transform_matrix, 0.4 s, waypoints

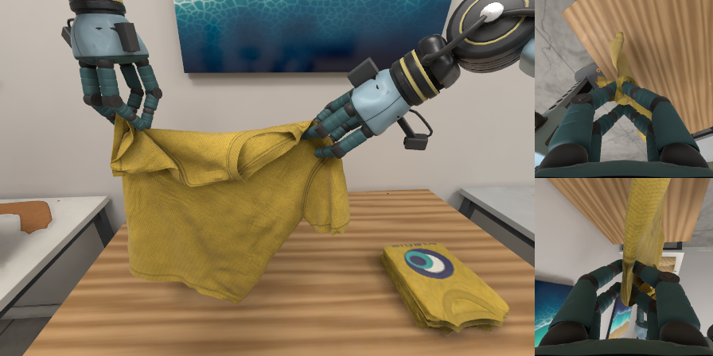R 516 -58 450, 41 66 -64, -91 33 -24, 0, tips 19 -4 132, 19 11 132, -19 7 132, -19 -8 133. L 500 231 483, 2 -3 -100, 92 -40 4, 0, tips 19 3 131, 19 -10 133, -19 -4 131, -19 5 131. Base. Head 3 27. Camera 145 4 568, 89 5 -46, 5 -100 0
right matrix: -0.053 -0.912 0.406 0.516 -0.679 0.331 0.655 -0.058 -0.732 -0.241 -0.637 0.450; gripper: 0.000; thumb: 0.019 -0.004 0.132; index: 0.019 0.011 0.132; middle: -0.019 0.007 0.132; ring: -0.019 -0.008 0.133
left matrix: 0.401 0.916 0.025 0.500 0.916 -0.400 -0.032 0.231 -0.019 0.036 -0.999 0.483; gripper: 0.000; thumb: 0.019 0.003 0.131; index: 0.019 -0.010 0.133; middle: -0.019 -0.004 0.131; ring: -0.019 0.005 0.131
base: 0.000 0.000 0.000
head: 0.051 0.472

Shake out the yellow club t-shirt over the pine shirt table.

right matrix: -0.027 -0.871 0.490 0.510 -0.851 0.277 0.447 -0.059 -0.525 -0.405 -0.748 0.489; thumb: 0.019 0.025 0.112; index: 0.019 -0.030 0.101; middle: -0.019 -0.032 0.101; ring: -0.019 0.032 0.101
left matrix: 0.263 0.963 -0.058 0.500 0.932 -0.269 -0.243 0.240 -0.249 0.010 -0.968 0.452; thumb: 0.019 -0.024 0.113; index: 0.019 0.031 0.102; middle: -0.019 0.033 0.100; ring: -0.019 -0.032 0.101
head: 0.051 0.475
